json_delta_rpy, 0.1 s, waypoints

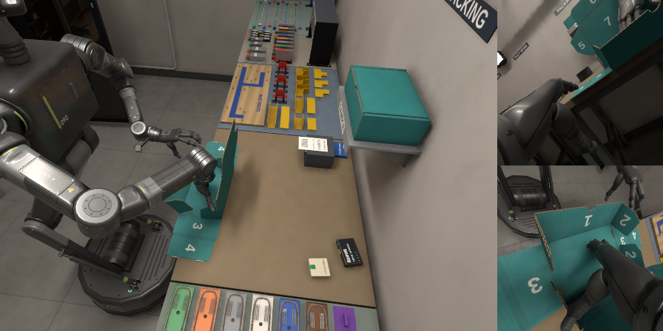R 485 -69 883, 29 -28 -91, -46 79 -39, 96, tips 15 -36 106, 21 130 107, 4 130 108, -13 131 105, -30 124 85. L 336 226 831, 70 -2 -72, -72 2 -70, 96, tips 15 21 118, 21 -112 122, 4 -115 120, -12 -116 116, -28 -112 97. Base. Camera 685 -681 1733, -7 69 -72, 99 12 2

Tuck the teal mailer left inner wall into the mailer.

{"right": {"position": {"x": -1.0, "y": -0.5, "z": -8.0}, "rotation": {"roll": -0.8, "pitch": 0.3, "yaw": 0.3}, "thumb": {"thumb_x": -0.1, "thumb_y": 1.8, "thumb_z": 2.0}, "index": {"index_x": -0.1, "index_y": -0.4, "index_z": 0.5}, "middle": {"middle_x": 1.5, "middle_y": 5.0, "middle_z": -1.0}, "ring": {"ring_x": 0.1, "ring_y": -0.2, "ring_z": 0.2}, "little": {"little_x": -0.1, "little_y": -0.2, "little_z": -0.3}}, "left": {"position": {"x": 2.0, "y": -0.1, "z": -7.8}, "rotation": {"roll": 0.0, "pitch": 0.1, "yaw": 0.0}, "thumb": {"thumb_x": -0.1, "thumb_y": -0.7, "thumb_z": 0.7}, "index": {"index_x": 0.3, "index_y": -3.3, "index_z": -3.0}, "middle": {"middle_x": 0.1, "middle_y": 0.5, "middle_z": 0.7}, "ring": {"ring_x": 0.1, "ring_y": 0.4, "ring_z": 0.2}, "little": {"little_x": 0.1, "little_y": -0.2, "little_z": 0.0}}, "base": {"forward": -0.2, "left": 0.0, "turn_left": 0.0}}
